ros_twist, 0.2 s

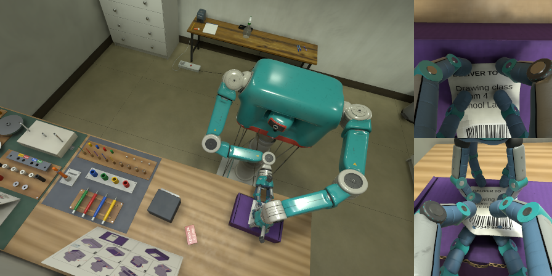R 445 44 106, 95 18 -26, -7 -69 -72, 27, tips 0 -18 123, 18 0 123, 0 23 125, -19 0 123. L 529 46 86, 1 0 -100, 72 -69 1, 39, tips 0 26 123, 24 0 123, 0 -27 124, -25 0 124. Base. Camera 793 -191 1077, -51 -11 -85, -34 94 8

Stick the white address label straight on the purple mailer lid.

right_twist: {linear: {x: -0.036, y: -0.001, z: 0.004}, angular: {x: 0.00, y: 0.00, z: 0.00}}
right_gripper: {position: 0.013}
right_thumb: {thumb_x: 0.000, thumb_y: 0.000, thumb_z: 0.000}
right_index: {index_x: 0.000, index_y: 0.000, index_z: 0.000}
right_middle: {middle_x: 0.000, middle_y: -0.013, middle_z: -0.004}
right_ring: {ring_x: 0.004, ring_y: 0.000, ring_z: -0.005}
left_twist: {linear: {x: 0.000, y: 0.000, z: 0.000}, angular: {x: 0.00, y: 0.00, z: 0.00}}
left_gripper: {position: 0.045}
left_thumb: {thumb_x: 0.000, thumb_y: 0.000, thumb_z: 0.000}
left_index: {index_x: 0.000, index_y: 0.000, index_z: 0.000}
left_middle: {middle_x: 0.000, middle_y: 0.005, middle_z: 0.000}
left_ring: {ring_x: 0.000, ring_y: 0.000, ring_z: 0.000}
cmd_vel: {linear: {x: 0.000, y: 0.000}, angular: {z: 0.00}}
